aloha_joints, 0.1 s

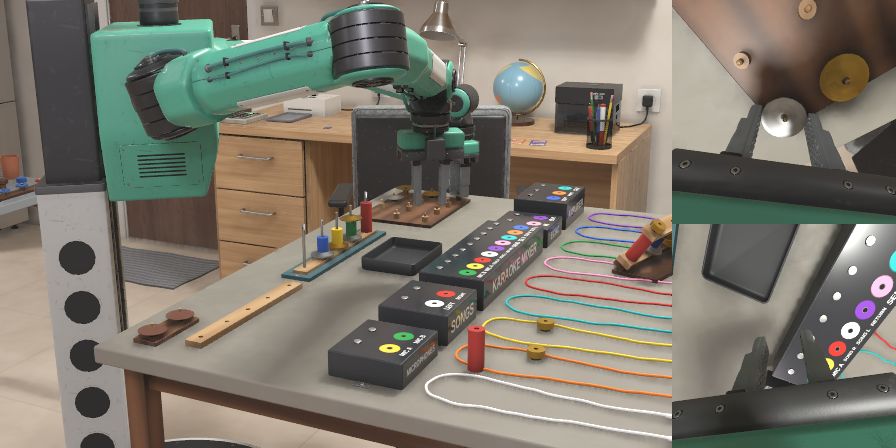R joints 109 44 -113 115 -81 75 -23, 505 -176 151, 0 0 -100, 100 0 0, 34. L joints 87 42 -102 74 91 -76 43, 686 336 34, 0 0 -100, -18 98 0, 45. Torso joints 589. Base. Camera 156 -1776 569, 11 96 -27, 99 -12 -2
[1.518, 0.730, -1.786, 1.297, 1.597, -1.331, 0.748, 0.41, 1.902, 0.760, -1.975, 2.008, -1.410, 1.310, -0.397, 0.31, 0.589, 0.000, 0.000, 0.000]

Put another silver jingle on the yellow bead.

[1.556, 0.737, -1.798, 1.316, 1.617, -1.351, 0.755, 0.32, 1.907, 0.761, -1.972, 2.009, -1.405, 1.315, -0.398, 0.31, 0.586, 0.000, 0.000, 0.000]
